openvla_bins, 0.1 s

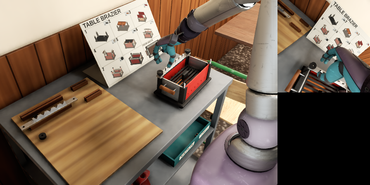R 101 -122 1021, 0 76 65, -77 -42 49, 34, tips 16 22 124, 24 71 125, 7 71 126, -10 40 66, -22 39 59. Base. Camera 738, 0 -76 -65

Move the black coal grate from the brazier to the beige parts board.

144 129 136 128 127 126 90 128 128 128 128 128 128 128 128 128 128 128 128 128 128 128 128 128 128
